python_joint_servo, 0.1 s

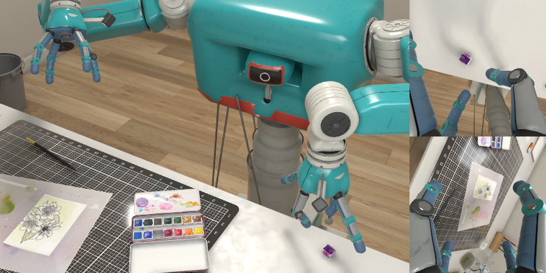R joints 55 65 0 123 85 -98 67, 472 -279 206, 54 37 -76, 84 -28 46, 124, tips 0 -69 124, 68 0 123, 0 68 123, -68 0 123. L joints 95 70 -75 109 -79 90 30, 460 262 67, -2 4 -100, 87 -49 -3, 36, tips 0 25 123, 96 0 108, 0 -25 123, -96 0 109. Torso joints 249. Camera 1056 403 662, -69 -42 -59, -52 86 -1
right.servo_j([0.962, 1.134, -0.002, 2.146, 1.482, -1.712, 1.170])
right.gripper.move(0.124)
right.move_thumb(0.000, -0.069, 0.124)
right.move_index(0.068, 0.000, 0.123)
right.move_middle(0.000, 0.068, 0.123)
right.move_ring(-0.068, 0.000, 0.123)
left.servo_j([1.666, 1.222, -1.314, 1.911, -1.375, 1.574, 0.531])
left.gripper.move(0.036)
left.move_thumb(0.000, 0.025, 0.123)
left.move_index(0.096, 0.000, 0.108)
left.move_middle(0.000, -0.025, 0.123)
left.move_ring(-0.096, 0.000, 0.109)
torso.move(0.249)

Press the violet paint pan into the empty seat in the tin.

right.gripper.move(0.125)
right.move_index(0.069, 0.000, 0.123)
right.move_middle(0.000, 0.069, 0.123)
left.servo_j([1.623, 1.275, -1.318, 1.922, -1.385, 1.528, 0.614])
left.move_thumb(0.000, 0.024, 0.123)
left.move_index(0.097, 0.000, 0.108)
left.move_ring(-0.097, 0.000, 0.108)
